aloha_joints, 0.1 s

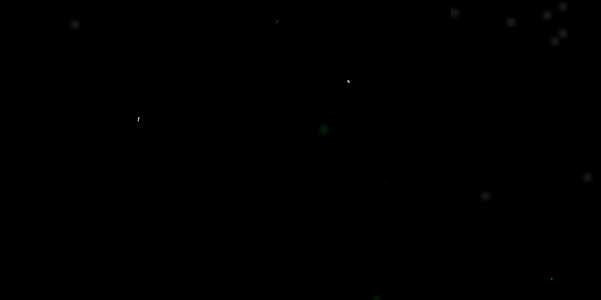R joints 169 26 133 -32 10 -159, 538 -260 1315, 71 33 -62, 11 -93 -36, 96. L joints 137 7 106 7 24 -11, 713 303 1211, 80 6 -59, 8 -100 0, 0. Torso joints 831. Camera 560 923 1606, -9 -86 -50, -100 7 7
[2.388, 0.129, 1.849, 0.120, 0.412, -0.196, 0.00, 2.943, 0.456, 2.314, -0.564, 0.169, -2.777, 1.00, 0.831]

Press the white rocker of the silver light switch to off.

[2.446, 0.147, 1.961, 0.120, 0.467, -0.212, 0.42, 2.947, 0.456, 2.318, -0.556, 0.169, -2.785, 1.00, 0.831]
